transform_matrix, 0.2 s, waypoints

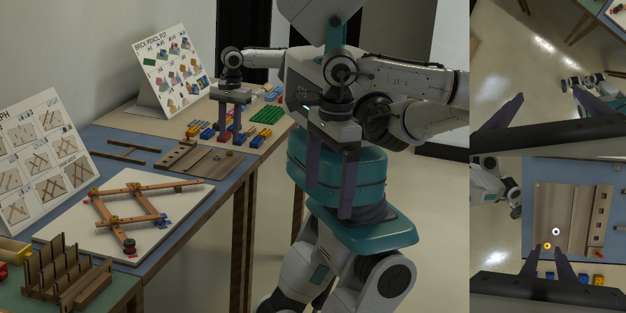R 131 -536 78, 1 1 -100, 68 -73 0, 36. L 282 403 321, 0 0 -100, 0 -100 0, 128. Base. Camera 924 1537 942, -34 -86 -39, -94 35 4
right matrix: 0.734 0.679 0.005 0.131 0.679 -0.734 0.007 -0.536 0.009 -0.002 -1.000 0.078; gripper: 0.036
left matrix: 1.000 0.002 0.002 0.282 0.002 -1.000 0.000 0.403 0.002 0.000 -1.000 0.321; gripper: 0.128
base: 0.000 0.000 0.000

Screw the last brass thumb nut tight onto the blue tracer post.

right matrix: 0.720 0.694 0.000 0.128 0.694 -0.720 0.001 -0.539 0.001 -0.001 -1.000 0.062
